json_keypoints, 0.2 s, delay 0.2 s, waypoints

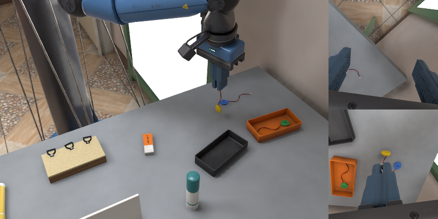R 542 -152 941, 3 9 -99, -94 33 0, 3. L 460 31 949, 0 0 -100, 0 100 0, 94. Camera 727 -788 1442, -35 66 -66, 90 44 -3
{"right": {"points": [537.7, -163.3, 1060.8, 552.5, -155.7, 941.4, 530.9, -148.1, 941.4]}, "left": {"points": [459.7, 31.0, 1068.8, 459.9, 88.0, 948.8, 459.7, -26.0, 948.8]}}

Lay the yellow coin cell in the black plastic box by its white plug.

{"right": {"points": [581.2, -199.8, 1083.0, 594.0, -192.1, 963.5, 575.1, -185.4, 963.6]}, "left": {"points": [459.5, 30.6, 1069.1, 459.8, 87.7, 949.1, 459.6, -26.3, 949.0]}}
